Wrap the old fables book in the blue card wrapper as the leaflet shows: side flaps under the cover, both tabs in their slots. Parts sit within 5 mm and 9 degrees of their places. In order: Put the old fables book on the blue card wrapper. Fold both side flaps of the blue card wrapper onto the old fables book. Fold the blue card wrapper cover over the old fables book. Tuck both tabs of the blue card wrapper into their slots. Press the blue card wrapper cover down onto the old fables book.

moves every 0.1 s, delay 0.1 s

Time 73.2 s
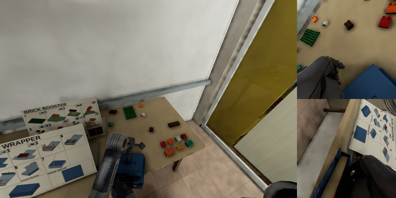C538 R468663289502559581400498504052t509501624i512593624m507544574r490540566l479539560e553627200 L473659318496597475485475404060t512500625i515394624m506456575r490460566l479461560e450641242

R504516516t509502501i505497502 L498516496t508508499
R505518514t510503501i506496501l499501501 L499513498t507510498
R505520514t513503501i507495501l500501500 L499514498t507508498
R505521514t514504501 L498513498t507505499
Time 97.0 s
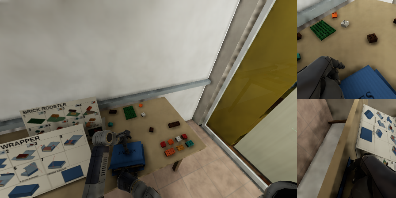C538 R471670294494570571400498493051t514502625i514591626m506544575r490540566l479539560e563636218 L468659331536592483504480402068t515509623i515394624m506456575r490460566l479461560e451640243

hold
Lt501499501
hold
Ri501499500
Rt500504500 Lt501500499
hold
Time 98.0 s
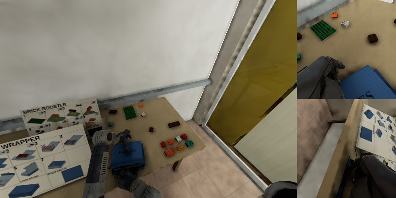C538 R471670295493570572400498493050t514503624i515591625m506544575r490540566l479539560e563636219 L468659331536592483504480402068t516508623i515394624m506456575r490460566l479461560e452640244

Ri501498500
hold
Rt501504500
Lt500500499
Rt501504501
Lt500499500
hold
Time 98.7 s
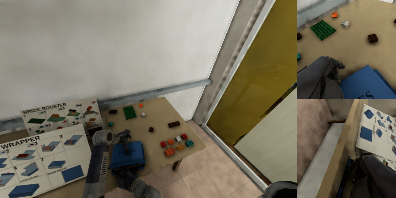C538 R471670295494569572400498493049t515503624i515591625m506544575r490540566l479539560e563636219 L468659331536592483504480402068t516508623i515394624m506456575r490460566l479461560e452640244

hold
R500502500500499500500i501498501
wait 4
Rt501503500
Lt499499500
Ri501499500
hold
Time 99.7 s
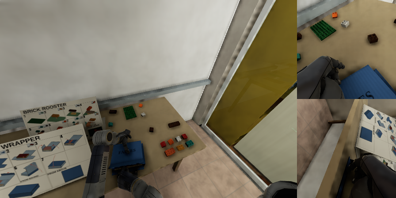C538 R471670295493569572400498492049t515503624i515590625m506544575r490540566l479539560e563636219 L468659331536592483504480402068t516508623i515394624m506456575r490460566l479461560e452640244

hold
Ri500499500
hold
hold
Rt501502500
hold
hold
Rt502502500
hold
hold
Ri501500500
Rt503502501i501500500
Ri501500500
Ri499500500
Ri499500500
hold
hold
hold
Rt503501500
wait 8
Rt502500500
hold
R500500499 L500501501500500500500
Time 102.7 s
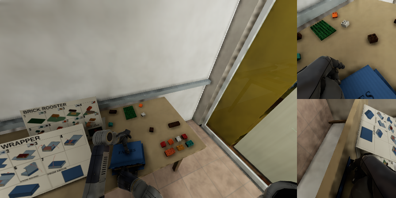C538 R471670295494569572400499492049t515503624i515590625m506544575r490540566l479539560e563636219 L468659331536592483504480402068t516508623i515394624m506456575r490460566l479461560e452640244

R501497499500500500500 L500502502499500500500t498499500
R501494493501499500500 L500502500499501501500
R502494485501497500500t499500500 L499501497500501502500
R504490480501495500500t498500500 L499501492500501503500
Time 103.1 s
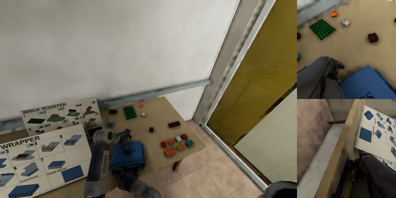C538 R471668292492569572400499490049t517503624i515590625m506544575r490540566l479539560e565635216 L468660331535592481504479402067t516508623i515394624m506456575r490460566l479461560e452640244

R504484480501495500500 L500502488500501504500
R503478485500496500500 L500503486500501504500
R502474492499496500500 L500504485500501504500
R500475501498497500500 L500504486500501504500
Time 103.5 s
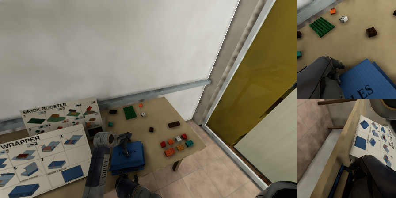C538 R473660286488569572401499484049t515503624i515590625m506544575r490540566l479539560e568633214 L468661326529594480504478402067t515507623i515394624m506456575r490460566l479461560e451641242

R499478507 L501504487500502505500
R498486513 L501503490500502505500t500500501
R497495516 L501503493500501504500t501500500
R497505516 L500503495500500504500
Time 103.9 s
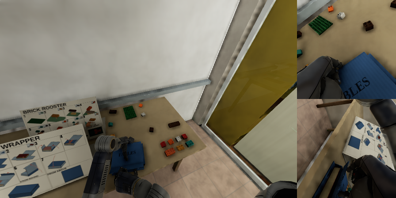C538 R472653291486570570402499482049t515503624i515590625m506544575r490540566l479539560e565636221 L468662322522596480503479402067t515507624i515392623m506456575r490460566l479461560e449641236

R498511513 L500502497499500503500
R499512506501500500500 Li500503501
R500510498502500500500 Li500504501
R501510494503500500500
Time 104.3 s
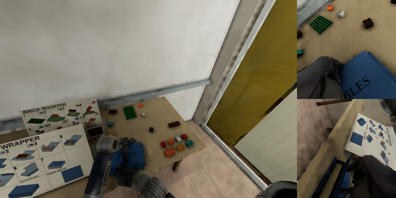C538 R471657294487569571402499482049t515503624i515590625m506544575r490540566l479539560e564637221 L467663321519596479504478403067t516507623i516393623m506456575r490460566l479461560e449641236

R501510494503500501500 L500500498i499503501
R501510495503500501500 L500499498
R501510497503500501500 L501498498t499501500
R501510498504500501500t503500500i501501500 L501498497t499503501
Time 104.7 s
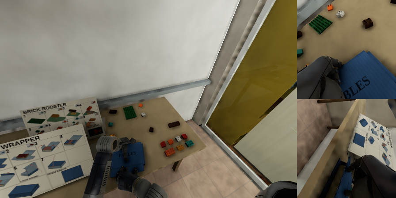C538 R471661293486565574402499482049t512503624i514590625m506544575r490540566l479539560e566635218 L467663321519596479504478403068t516507623i515393623m506456575r490460566l479461560e449641236

R501510499504500500500t504500500 L500497497t500504501i500505502
R500510500503500500500t505500500 L500497497t500503500
R500509501503500501500 L501496497i500506502
R500507502t506500501i501500500 L501497496t500501500i500507502
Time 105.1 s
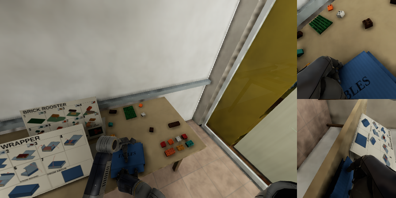C538 R471664293485560579402499482050t512503624i515591625m506544575r490540566l479539560e567634215 L468662320519596479504478403072t515511623i515393623m506456575r490460566l479461560e449641236

R500506502502500501500t507500501 L501498496
R500505503 L501498497
R500504504t506501501 L501498497i501506502
hold
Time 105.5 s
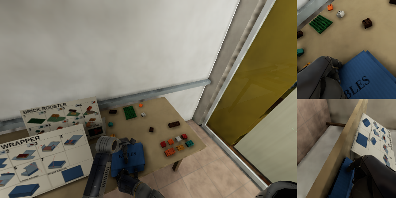C538 R471665294485559580402499482051t515502624i516591625m506544575r490540566l479539560e567634215 L468661319519596479504478403073t515512623i515392623m506456575r490460566l479461560e449641236

R500502504i499500500 Li501509503
Li501511503
Rt503502500 Li501513504
Li501514504
